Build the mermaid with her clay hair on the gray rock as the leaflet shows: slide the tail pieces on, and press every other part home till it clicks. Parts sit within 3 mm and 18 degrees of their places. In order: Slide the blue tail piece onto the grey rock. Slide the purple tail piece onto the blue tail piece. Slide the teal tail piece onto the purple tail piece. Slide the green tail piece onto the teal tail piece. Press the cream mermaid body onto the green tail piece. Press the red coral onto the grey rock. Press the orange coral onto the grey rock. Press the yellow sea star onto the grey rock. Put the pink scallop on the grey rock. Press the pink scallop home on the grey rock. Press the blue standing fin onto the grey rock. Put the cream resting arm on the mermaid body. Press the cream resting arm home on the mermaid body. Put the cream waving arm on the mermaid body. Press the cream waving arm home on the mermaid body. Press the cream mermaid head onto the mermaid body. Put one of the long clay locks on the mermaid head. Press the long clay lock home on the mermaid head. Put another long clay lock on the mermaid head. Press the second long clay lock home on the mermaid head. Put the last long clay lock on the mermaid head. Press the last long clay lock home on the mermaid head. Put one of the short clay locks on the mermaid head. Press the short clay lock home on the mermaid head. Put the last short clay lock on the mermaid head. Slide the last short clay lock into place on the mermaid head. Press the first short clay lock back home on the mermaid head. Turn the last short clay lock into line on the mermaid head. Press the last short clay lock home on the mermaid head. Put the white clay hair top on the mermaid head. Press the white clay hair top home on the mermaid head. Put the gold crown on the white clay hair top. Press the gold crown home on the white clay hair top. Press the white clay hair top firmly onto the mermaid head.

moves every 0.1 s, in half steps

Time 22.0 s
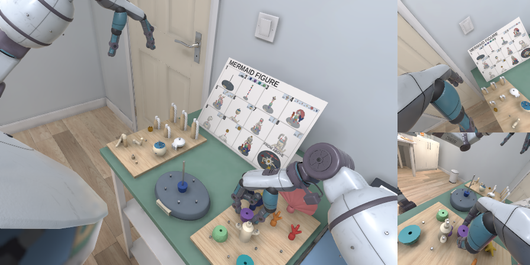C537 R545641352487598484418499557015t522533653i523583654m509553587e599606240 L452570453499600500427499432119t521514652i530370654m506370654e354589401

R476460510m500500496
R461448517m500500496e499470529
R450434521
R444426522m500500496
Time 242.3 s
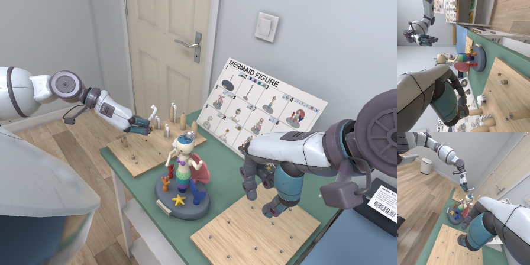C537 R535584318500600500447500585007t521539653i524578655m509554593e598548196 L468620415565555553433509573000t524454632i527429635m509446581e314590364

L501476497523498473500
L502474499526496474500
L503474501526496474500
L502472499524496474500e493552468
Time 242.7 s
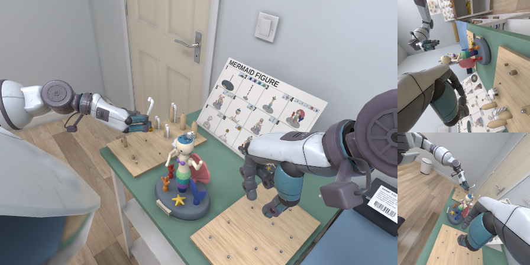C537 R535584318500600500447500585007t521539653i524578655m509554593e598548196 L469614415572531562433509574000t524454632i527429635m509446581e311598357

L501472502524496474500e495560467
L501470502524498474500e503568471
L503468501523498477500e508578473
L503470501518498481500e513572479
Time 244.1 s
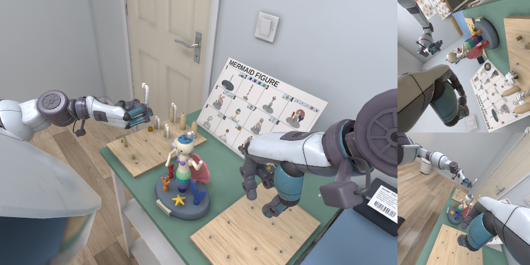C537 R535584318500600500447500585007t521538653i524578655m509554593e598548197 L470602415574499568433509573000t524454632i527429635m509446581e313621349

R474490535
R466494552500502500500i500501500
R456496569500508500500e496462582
R448496581498516501500e490450594
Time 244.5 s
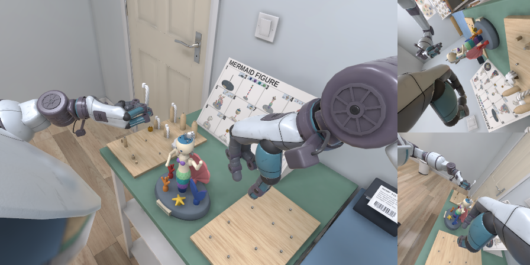C537 R528582329500600499449501586011t521536653i523580655m509554593e598543210 L470602416573500568432509573000t524454632i527429635m509446581e313621349

R441494586499526503500e482444599
R438494590497534503500e481458608
R439494592497540503500e478466612 L500500500
R441496591498544505500e470464611
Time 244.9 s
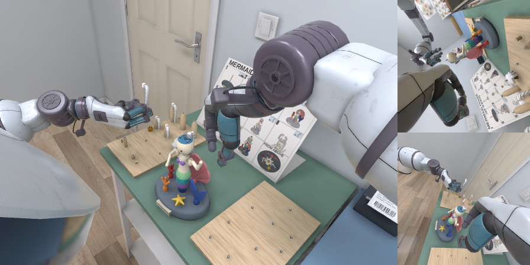C537 R516581347497600495469503595011t521536653i523580655m509554593e595534233 L470602416573500568432509573000t524454632i527429635m509446581e313620349

R441496591500548504500e467472610
R440496589500552504500e458468610
R440498589501554506500e451478615
R441496591501554506500e446484617
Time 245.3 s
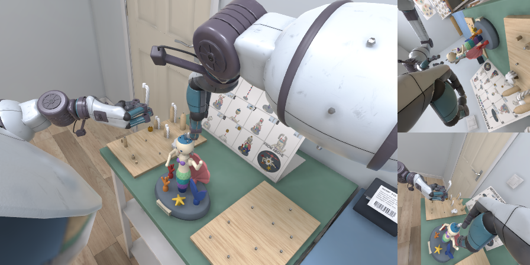C537 R503580365491600495504505600011t521536653i523580655m509554593e586528256 L470602416573500568432509573000t524454632i527429635m509446581e313620349

R441498591501554506500e437478612
R441498591501554506500e423462605
R441502591501552506500e425482604
R443504590502550506500e425506609
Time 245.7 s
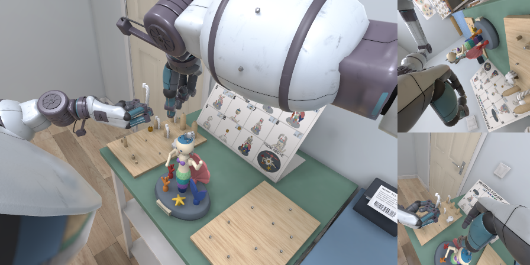C537 R491580385485599498541508591011t521536653i523580655m509554593e572523279 L470602416573499568432509573000t524454632i527429635m509446581e313620349

R443508590502548506500e420506602
R443506590504544505500e411492591
R441502584504538505500e407488582
R444500577503532503500e413492570
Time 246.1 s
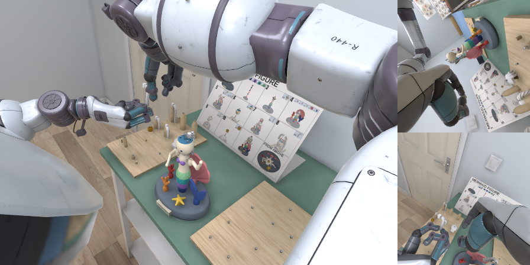C537 R479582403481598504566510574011t521536653i523580655m509554593e555524299 L470602416573500568432509573000t524454632i527429635m509446581e313620349

R453498564503522501500e426496556
R465498550503512501500e445500539
R477498534503506501500
R488498518
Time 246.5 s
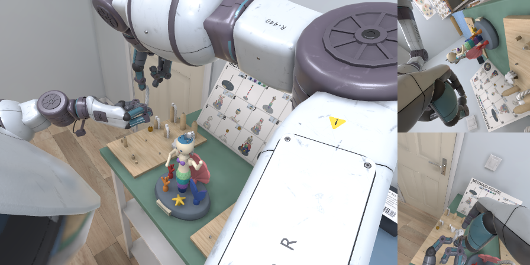C537 R471581414480598507574510567011t521536653i523580655m509554593e542524308 L470602416573500568432509573000t524454632i527429635m509446581e313621349

R494498507
hold
R498500501
hold
hold
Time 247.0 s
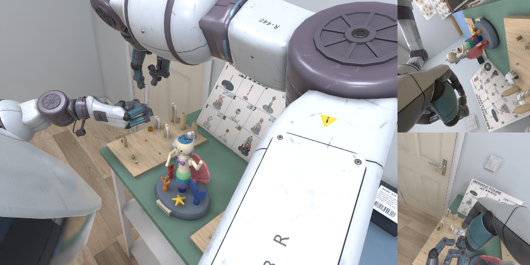C537 R470581415480598508574510567011t521536653i523580655m509554593e541524309 L470602416574500568433509573000t524454632i527429635m509446581e313621349

hold
R501506502
R500514504
R499518503
R501516502
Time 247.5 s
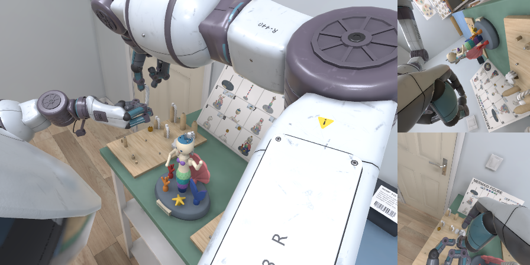C537 R470584416480598508574510567011t521536653i523580655m509554593e541525310 L470602416574500568433509573000t524454632i527429635m509446581e313621349

R500510500
hold
hold
hold
Rt500503500i500497500
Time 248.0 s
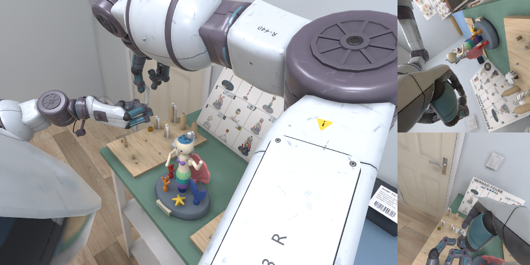C537 R470585416480598508574510567011t521536653i523580655m509554593e542526310 L470602416574500568433509573000t524454632i527429635m509446581e313621349

Rt500505500i500495500
hold
Rt500504500i500495500
Rt500504500i500495500
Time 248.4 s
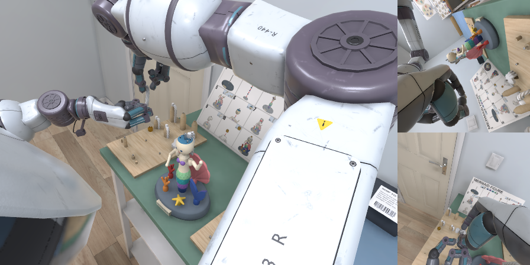C537 R470585416480598508574510567004t521541653i524575655m509554593e542526310 L470602416574500568433509573000t524454632i527429635m509446581e313621349

Rt500504500i501495500
Rt500504500i501495500
Rt500504500i501495500
Rt500502499i500497499
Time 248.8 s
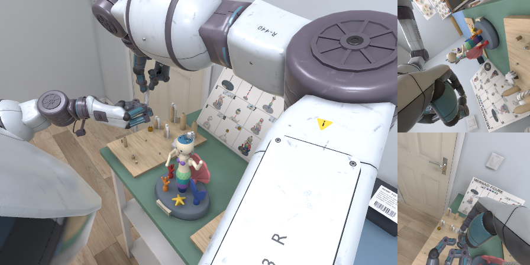C537 R470585416480598508574510567000t521544654i524571656m509554593e542526310 L470602416574500568433509573000t524454632i527429635m509446581e313621349

Rt501505498i501494498m500500497
Rt501509497i501491497m500499496
Ri501492497
Rt501510497i502491497m500500496
